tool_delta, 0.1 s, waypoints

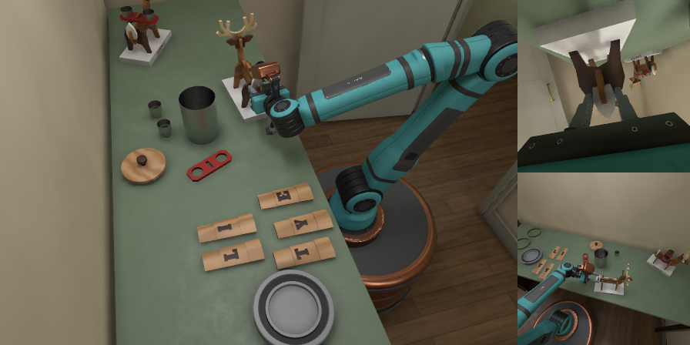R -3 780 959, -36 26 90, -93 0 -37, 39. Camera 894, 0 78 62, 100 0 0

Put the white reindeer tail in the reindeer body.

R504500501499500499490
